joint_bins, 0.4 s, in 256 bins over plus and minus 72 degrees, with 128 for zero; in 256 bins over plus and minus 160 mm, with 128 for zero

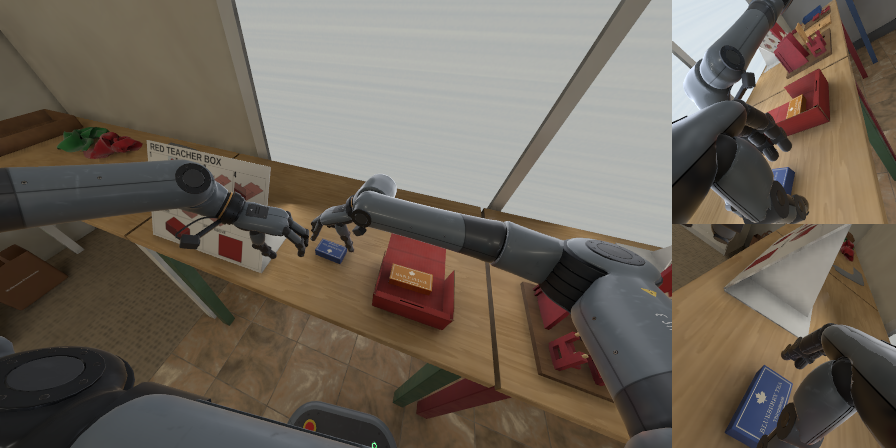R joints 69 34 -73 95 79 -49 -1, 539 111 60, -5 1 -100, 26 97 0, 96, tips 17 -13 122, 29 104 124, 6 107 125, -13 40 66. L joints 40 109 -44 137 141 -37 -55, 411 190 155, 5 -20 -98, -27 94 -20, 50, tips 17 -14 123, 27 -80 124, 6 -80 124, -13 -40 67. Torso joints 608. Base. Head 11 46. Camera 129 16 564, 68 14 -72, 20 -98 0

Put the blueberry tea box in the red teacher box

125 126 124 125 125 133 126 254 128 128 128 128 128 128 128 128 128 128 128 128 128 128 128 128 128 128 128 133 128 128 128 128 128 128 128 128 128 128 128 128 128 128 128 128 128 128
